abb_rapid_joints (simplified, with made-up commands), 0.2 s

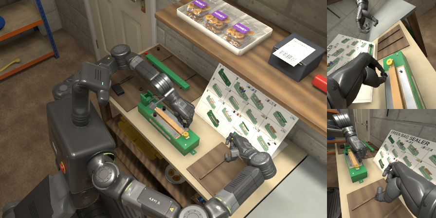R joints 119 65 -101 76 148 -75 -36, 526 -304 946, -28 44 -85, 64 75 18, 21, tips 16 22 106, 17 72 108, 6 43 74, -10 40 66, -22 39 59. L joints 102 22 -79 106 74 -60 22, 481 -85 891, 11 -7 -99, -41 90 -11, 4, tips 12 -32 124, 16 -56 125, 7 -45 63, -10 -43 56, -22 -42 51. Torso joints 152. Base. Camera -15 -746 2000, 32 55 -77, 86 -51 0
T_ROB_R: MoveAbsJ [118.7,64.6,-101.5,75.9,147.7,-75.3,-35.9], v10, fine, tool0;
T_ROB_R: g_MoveTo 20.6;
T_ROB_R: Set_thumb [16.4,22.1,106.2];
T_ROB_R: Set_index [16.7,72.2,107.5];
T_ROB_R: Set_middle [6.4,43.2,73.7];
T_ROB_R: Set_ring [-10.2,40.2,65.8];
T_ROB_R: Set_little [-21.7,39.4,59.5];
T_ROB_L: MoveAbsJ [102.0,21.8,-79.4,106.5,74.0,-60.4,21.6], v10, fine, tool0;
T_ROB_L: g_MoveTo 3.8;
T_ROB_L: Set_thumb [12.5,-32.0,124.3];
T_ROB_L: Set_index [16.0,-56.3,125.3];
T_ROB_L: Set_middle [6.6,-45.3,62.6];
T_ROB_L: Set_ring [-9.9,-43.0,56.2];
T_ROB_L: Set_little [-21.8,-41.6,51.2];
Set_torso [152.0];
Set_base [0.0,0.0,0.0];

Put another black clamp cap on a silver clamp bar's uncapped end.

T_ROB_R: MoveAbsJ [118.7,64.6,-101.5,75.8,147.7,-75.3,-36.0], v10, fine, tool0;
T_ROB_R: g_MoveTo 20.4;
T_ROB_R: Set_index [16.2,71.8,107.4];
T_ROB_R: Set_middle [6.4,43.8,73.1];
T_ROB_R: Set_ring [-10.2,40.2,65.9];
T_ROB_R: Set_little [-21.5,39.5,59.5];
T_ROB_L: MoveAbsJ [101.8,21.7,-79.5,106.4,73.8,-60.3,21.6], v10, fine, tool0;
T_ROB_L: g_MoveTo 0.0;
T_ROB_L: Set_thumb [15.0,-44.8,120.6];
T_ROB_L: Set_index [18.0,-45.7,121.4];
T_ROB_L: Set_middle [6.5,-44.5,63.0];
T_ROB_L: Set_ring [-10.0,-43.2,56.1];
T_ROB_L: Set_little [-21.4,-41.6,51.2];
Set_base [0.1,0.0,0.0];
